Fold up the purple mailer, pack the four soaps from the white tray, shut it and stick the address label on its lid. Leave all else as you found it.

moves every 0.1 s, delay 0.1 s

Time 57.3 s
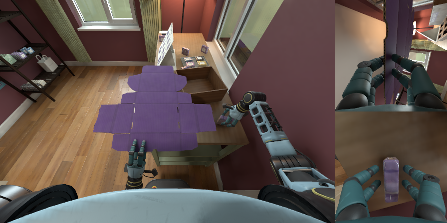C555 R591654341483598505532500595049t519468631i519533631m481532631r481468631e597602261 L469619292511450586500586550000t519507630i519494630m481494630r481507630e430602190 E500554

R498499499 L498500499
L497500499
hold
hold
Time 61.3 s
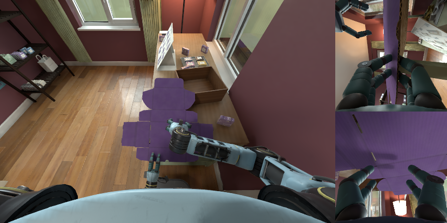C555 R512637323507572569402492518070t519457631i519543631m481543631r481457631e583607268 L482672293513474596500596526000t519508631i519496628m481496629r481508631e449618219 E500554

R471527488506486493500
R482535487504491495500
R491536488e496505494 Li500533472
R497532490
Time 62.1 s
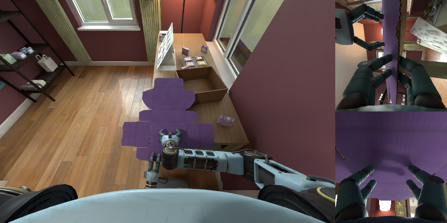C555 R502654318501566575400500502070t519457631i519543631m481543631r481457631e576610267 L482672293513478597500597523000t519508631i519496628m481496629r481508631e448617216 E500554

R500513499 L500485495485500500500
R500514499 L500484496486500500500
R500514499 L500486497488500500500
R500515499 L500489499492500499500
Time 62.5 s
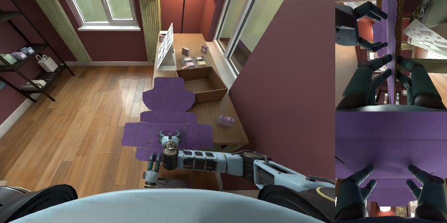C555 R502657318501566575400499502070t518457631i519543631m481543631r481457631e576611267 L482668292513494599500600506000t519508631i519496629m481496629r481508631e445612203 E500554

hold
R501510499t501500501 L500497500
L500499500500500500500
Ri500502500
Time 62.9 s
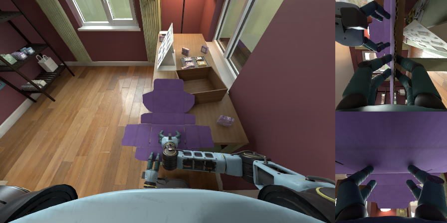C555 R502659318501566575400499502070t518456631i519542631m481543631r481457631e576611266 L482666292513500599500600500000t519508631i519496629m481496629r481508631e444608198 E500554

Rt502501501
Lt500478487i500532474m500533474r500466476
Ri500503501 Lt500488495i500518489m500519489r500481490
Lt500500501i500500499m500500499r500501500
Lt500502500i500498500m500498500r500502500
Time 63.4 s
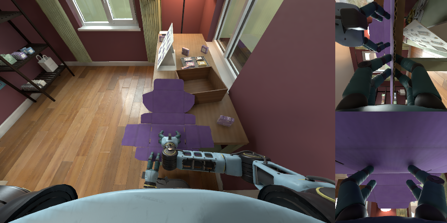C555 R502659318502566575400500503070t518456631i519542631m481543631r481457631e575611266 L482666292513500599500600500000t519508631i519495629m481495630r481508631e444608198 E500554

Rt503501500 Lt500504500i500497500m500497500r500504500
Lt500511499i500490500m500490500r500511500
Lt500515499i500482500m500482500r500515499
Lt500511500i500486501m500486501r500512500
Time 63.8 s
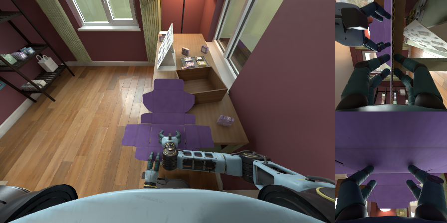C555 R502659318501566575400500502070t518457631i519543631m481543631r481457631e576611266 L482666292513499599500600501011t519516631i519488630m481488630r481515631e444608198 E500554

Rt503501500i500503500 L500500501499500500500r500506499
Li500497501r500502500
hold
Rt503501500i500504500 L496500496
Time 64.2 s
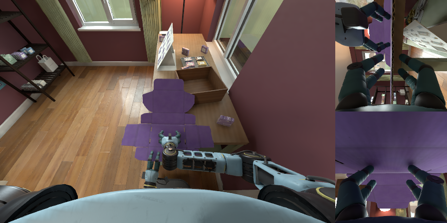C555 R502659318501566575400500502070t518457631i519543631m481543631r481457631e576611266 L482666292513500599500600500031t519524631i519477631m481477631r481524631e444608198 E500554

L491500488
L484500478
L479499470
L473497467500499499500t500505500i500495500m500495500r500505500
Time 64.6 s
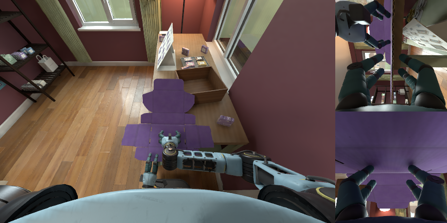C555 R502659318501566575400500501070t519457631i519543631m481543631r481457631e576611266 L479666287513500599500600500031t519524631i519476631m481477631r481524631e442607196 E500554

L466491469500497496500
L459482476499494493500
R500509499498500500500i500504501 L452473486499491489500t500501500
L457472495499491489500m500499500e474478483
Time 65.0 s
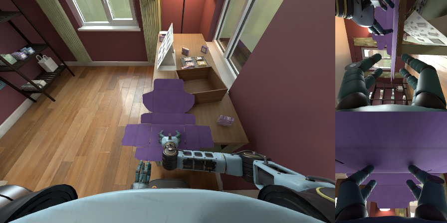C555 R502659318501566575400500501070t519457631i519543631m481543631r481457631e576611267 L469663278511501599503600499040t519529631i519472631m481473631r481528631e436601189 E500554

L471480500500493492500e465491497
Le457503512
Le454510524
L499500501e454513531
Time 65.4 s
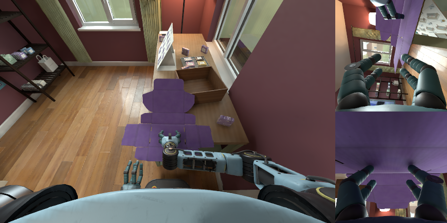C555 R502658319501566575400500501070t519457631i519543631m481543631r481457631e576611267 L458656277503501600513599499041t519529631i519471631m481472631r481529631e426596186 E500554

Le456513536
L498500501499499499500t500505500i500495500m500495500r500505500e459512538
Ri500505500 L483491505499496495500t500506500i500494500m500494500r500506500e462501528
L467480510498492490500e465488515
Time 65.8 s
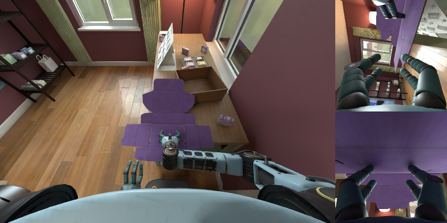C555 R502658318501566575400500501070t519456631i519543631m481543631r481457631e576611267 L458655277502501600514599499045t519531631i519470631m481470631r481531631e411600197 E500554

L455472520498488485500e469481505
L453469530497485483500e475481502
L455470539498484482500m500499500
Ri500506500 L457472546498484482500
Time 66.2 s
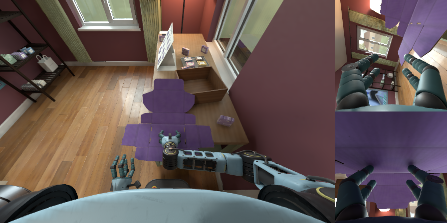C555 R502658319501566575400500501070t519456631i519543631m481543631r481457631e576611267 L444647283489505599530596499052t519534631i519466631m481466631r481534631e401595201 E500554

L458473549498484482500
L459473550498484482500
L459473551498484481500
L459474550498484482500
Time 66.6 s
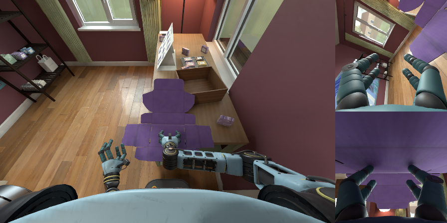C555 R502658318501566575400500501070t519456631i519543631m481543631r481457631e576611267 L430639299474511596548588503052t519534631i519466631m481466631r481534631e396593202 E500554

L460475549498484482500
Ri500506499 L463476546498485484500
Ri500507499 L470480538498488486500
Rt502502501 L477484529499491490500
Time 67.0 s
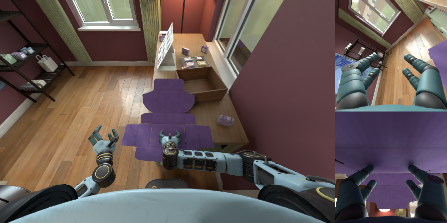C555 R502658318501566575400500501070t519456631i519543631m481543631r481457631e576611266 L418631314461520590563577510052t519534631i519466631m481466631r481534631e396595205 E500554

L486491517499495494500
Ri500507500 L493495509500497497500
hold
hold
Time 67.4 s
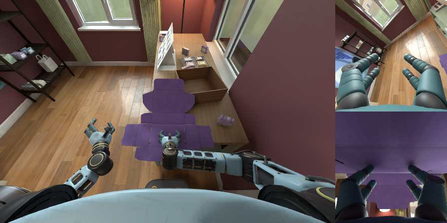C555 R502658318502566575400500502070t519456631i519543631m481543631r481457631e576611266 L413628319457524587568573513052t519534631i519466631m481466631r481534631e397598208 E500554

hold
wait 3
Rt502502500 L501501502
Ri500508501
hold
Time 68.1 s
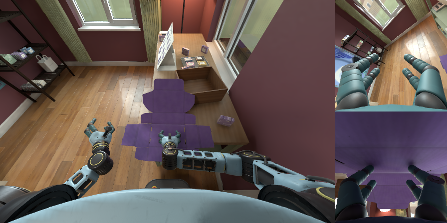C555 R502658318502566575400500502070t519457631i519543631m481543631r481457631e576611266 L413628320457524587568572514052t519534631i519466631m481466631r481534631e397598209 E500554

hold
hold
hold
Rt502501500 L500500504500501499500
L501499510503502497500e503504502
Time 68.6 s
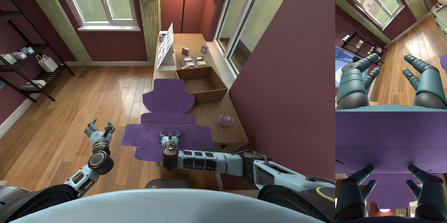C555 R502658318501566575400500501070t519457631i519543632m481543631r481457631e576611267 L413628320457524587568573514052t519534631i519466631m481466631r481534631e397598209 E500554

L503497521508505494500e505507506
L506495534513508490500e507512511
Ri500508499 L508493547517513486500e507515518
L511493557519518481500e508518524
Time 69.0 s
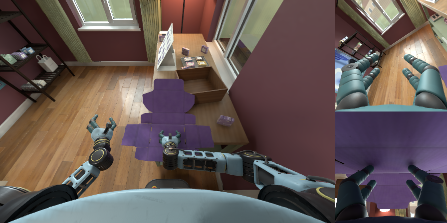C555 R502659318501566575400500501070t519457631i519543632m481543631r481457631e576611267 L414627327464518591573566516052t519534631i519466631m481466631r481534631e398601211 E500554

L513493564518522476500e509519530
L516495567515526472500e510520537
L518498567509530468500e511519543
L519503565501532464500e512518548
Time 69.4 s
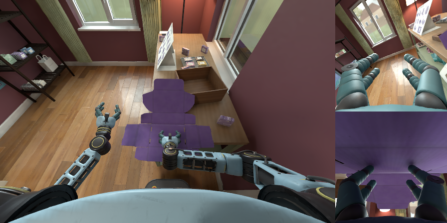C555 R502659318501566575400500501070t519457631i519543631m481543631r481457631e576611266 L420624347489505599591542508052t519534631i519466631m481466631r481534631e402607220 E500554

L518508560492533461500e513515553
L518512552483532459500e513511556
L518517542474530459500e512505559
Ri500509500 L518521532466528459500e512500559
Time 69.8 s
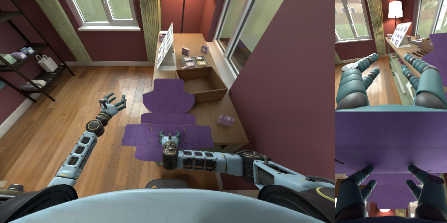C555 R502658318501566575400500501071t519457631i519543631m481543631r481457631e576611266 L427626366528508596596500472052t519534631i519466631m481466631r481534631e407613236 E500554

L519520521460525460500e512496558
L520517511457522463500e512493554
L521512502456520467500e511490549
L520507495458517472500e510488544
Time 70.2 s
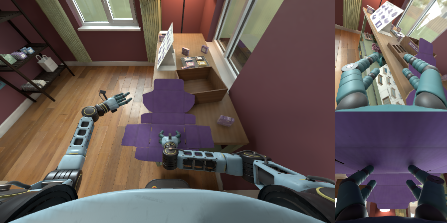C555 R502659318501566575400500501071t519457631i519543631m481543631r481457631e576611266 L433632373557524579577452459052t519534631i519466631m481466631r481534631e412613254 E500554

L518503491462515478500e509488537
L516500490468512483500e508489530
L512499491475509488500e506491522
L508498494484506493500
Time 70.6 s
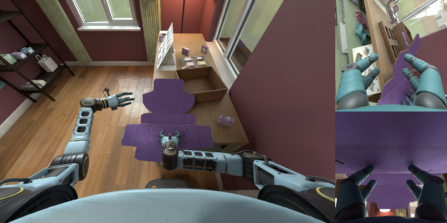C555 R502658318501566575400500501071t519457631i519543631m481543631r481457631e576611266 L440634370578534552551417478052t519534631i519466631m481466631r481534631e415609266 E500554

Rt502501501 L504499496
hold
hold
hold
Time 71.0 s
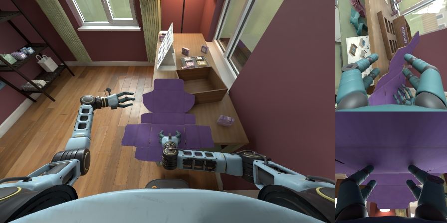C555 R502658318501567575400500502070t519457631i519543631m481543631r481457631e576611266 L441634368582536545547413485052t519534631i519466631m481466631r481534631e416607270 E500554

L501500501
L507503503500503500500
L515507507500507500500
L526513512500512500500
Ri500510500 L535516515500515500500
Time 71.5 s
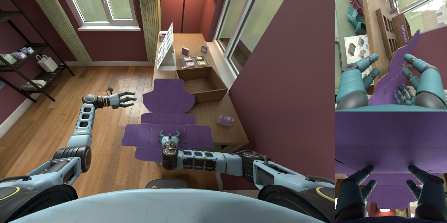C555 R502658318501566575400500502070t519457631i519543631m481543631r481457631e576611266 L444635369584536541546413483052t519534631i519466631m481466631r481534631e416606272 E500554

L544515514501513501500
Rt502501500 L549512510501510502500
L550508505501506502500
L547504502500504501500
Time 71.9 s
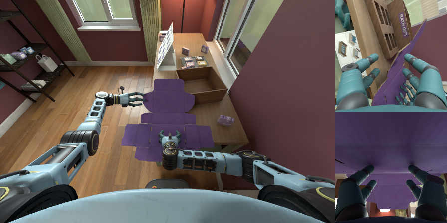C555 R502658318501567575400500502070t519457631i519543631m481543631r481457631e576611266 L458640373589536530543413476052t519534631i519466631m481466631r481534631e422599284 E500554

L539502500499503500500
L529499499500503499500
L517495496502505499500
L508490492504508500500
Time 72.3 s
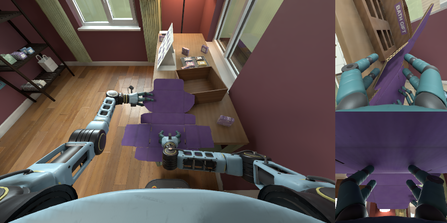C555 R502658318501567575400500501070t519457631i519543631m481543631r481457631e576611266 L470640373590536526542413474052t519534631i519466631m481466631r481534631e428599286 E500554

L502484486507512500500
L500479481509516501500
Rt502500500 L499476476512518501500
L499474471514519501500
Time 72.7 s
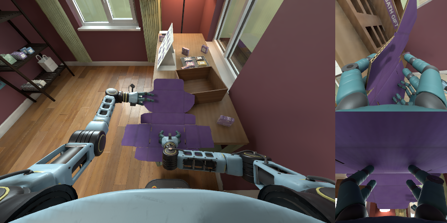C555 R502658318501567575400500501070t519457631i519543631m481543631r481457631e576611266 L472635368592535517539416462052t519534631i519466631m481464631r481534631e428600285 E500554

L499475467515518500500
L499477464517518500500t500503500i500497500m500500499r500503500
L498480461518516500500
L498483458519515500500t500505500i500495500m500499499r500505500
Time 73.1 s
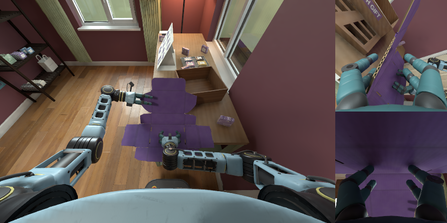C555 R502658318501567575400500501070t519457631i519543631m481543631r481457631e576611266 L472628359594534506531423444053t519535631i519465631m481462631r481535631e425603280 E500554

Ri500510499 L498486455520513500500i500496500r500504500
L497489453521512500500m500501500
L497494452521511500500
L497498452522511500500t500502500i500498500m500502500r500502500
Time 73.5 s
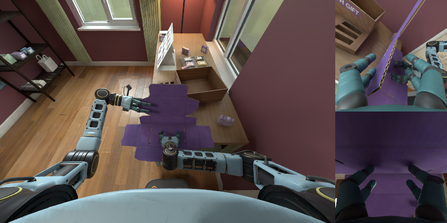C555 R502658318501567575400500501071t519457631i519543631m481543631r481457631e576611266 L471623345594534500522439424062t519540631i519461631m481458631r481539631e422610269 E500554

L498503452522510500500i500498500
L498507452522508499500
L498512452523506500500
Rt503499501 L498516453523504500500m500504501
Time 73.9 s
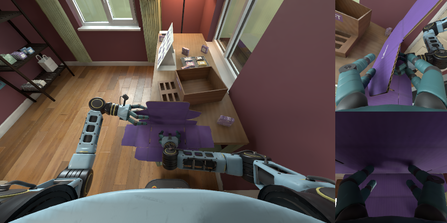C555 R502659318501567575400500501071t519457631i519543631m481543631r481457631e576611266 L470624328594535499513463408066t519541631i519459631m481457631r481541631e419615255 E500554

L498520455523503500500
L499522459521503500500m500505501
L499520467517503501500
Ri500510500 L500516476512502501500m500505500
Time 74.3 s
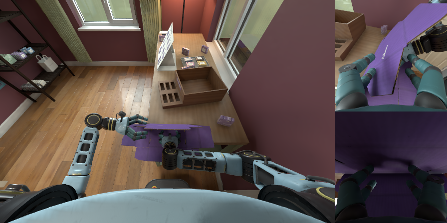C555 R502658318501566575400500501071t519456631i519543631m481543631r481457631e576611266 L470630314594535505510488401066t519541631i519459631m481457631r481541631e419618237 E500554

L500510486m500505500
R501509499t502500500
hold
hold
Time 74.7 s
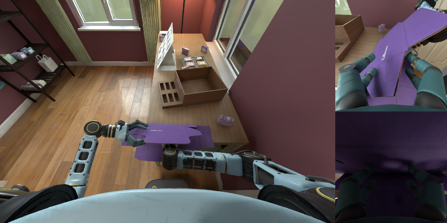C555 R502658318501566575400500501071t519457631i519543631m481543631r481457631e576611266 L469633309593535507509497400066t519541631i519459631m481459631r481541631e419617229 E500554

hold
L500495508496500500500m500503499
L500490516491499499500
Rt502499500 L500482527485498499500
L501478536480498499500t500504500i500496500m500498500r500504500
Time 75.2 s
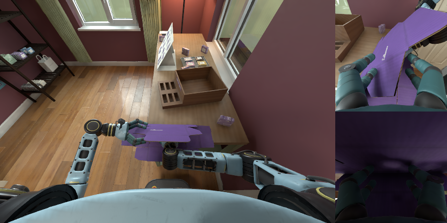C555 R502658318501566575400500501071t519457631i519544631m481543631r481457631e576611266 L469632310594535506508495400066t519541631i519459631m481460631r481541631e419617232 E500554

L501477542477497499500m500496500
L501479545476496499500t500505500i500495500m500493500r500505500
L501483546476495500500t500505500i500495500m500491500r500506500
L501486546476494500500m500491500
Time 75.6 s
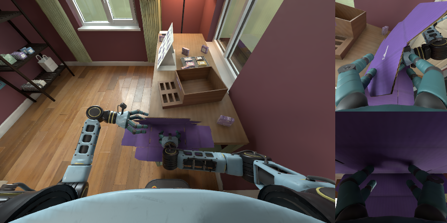C555 R502658318501566575400500501071t519457631i519544631m481543631r481457631e576611266 L470625323594534500511470405073t519545631i519456631m481457631r481544631e418616248 E500554

L500490547476492500500t500502500i500497500m500493500r500503500
R500508499t502495500i500514499m500504501r500496500 L498495547476491500500
R501500499498500500500t502494500 L495500547477489500500
R501492500496500500500t502493500i500515498m500504500 L491505546478488501500m500501500
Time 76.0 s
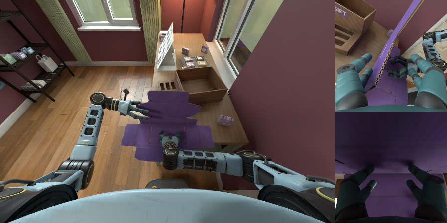C555 R502658318501566575400500501071t519457631i519544631m481543631r481457631e576611266 L470621336594534497516448416080t519549631i519452631m481449631r481548631e419612264 E500554

R503490503491501500500t502493500 L485508543480487501500m500503500
R505491506486501501500i500498500 L479509538482488501500
R506495507481501501500t499501500i500492501 L466508527487490501500
R506498507478501501500i500491501 L455507517493493501500
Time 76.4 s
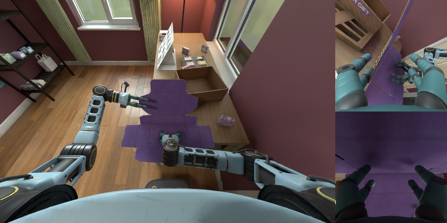C555 R503656318501573569400500501091t520450631i519557630m481547631r481453631e577610266 L466623352594534501526428436081t519549631i519452631m481450631r481548631e420605275 E500554

R506499508477500500500t498503500 L457510507500497503500
R505500508477500500500 L467514500507501505500
R506501509477500500500i500498500 L482519495513505507500
R506501509476501501500 L492523491517507509500
